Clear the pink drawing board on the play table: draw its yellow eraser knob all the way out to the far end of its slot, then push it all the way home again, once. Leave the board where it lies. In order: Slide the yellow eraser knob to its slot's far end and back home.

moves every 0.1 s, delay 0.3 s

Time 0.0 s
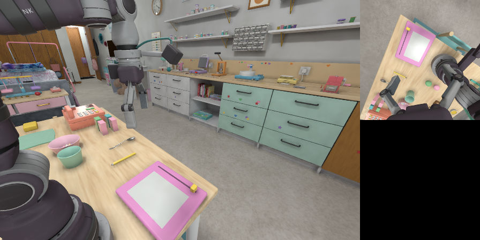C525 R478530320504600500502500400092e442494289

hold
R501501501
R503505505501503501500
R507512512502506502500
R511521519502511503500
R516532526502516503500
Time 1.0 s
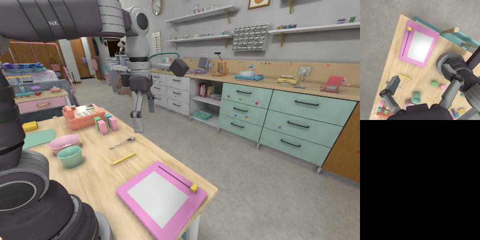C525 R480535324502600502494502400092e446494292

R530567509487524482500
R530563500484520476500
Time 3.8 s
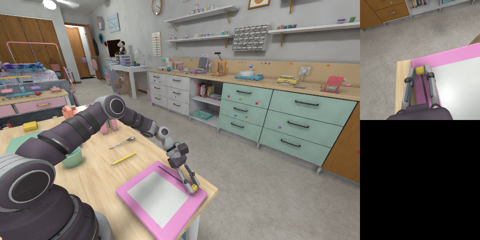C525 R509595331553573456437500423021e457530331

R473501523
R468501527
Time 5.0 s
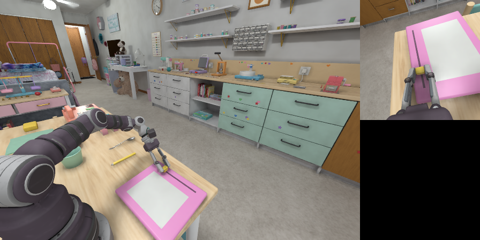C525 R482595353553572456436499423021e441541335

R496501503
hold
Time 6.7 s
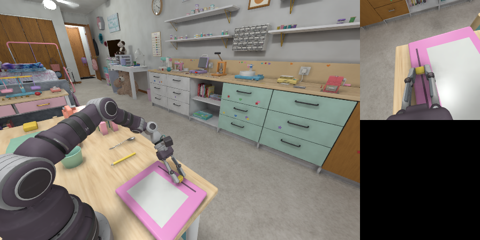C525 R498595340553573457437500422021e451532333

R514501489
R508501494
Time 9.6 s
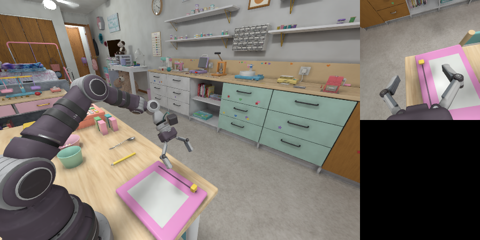C525 R501575338551576459437500423092e450518328

hold
hold
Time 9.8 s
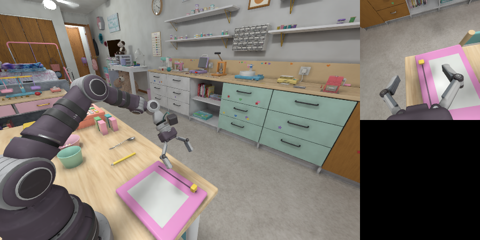C525 R501575338551576459437500423092e450518328

hold
hold
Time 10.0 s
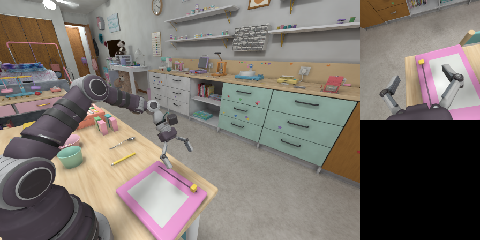C525 R501575338551576459437500423092e450518328

done
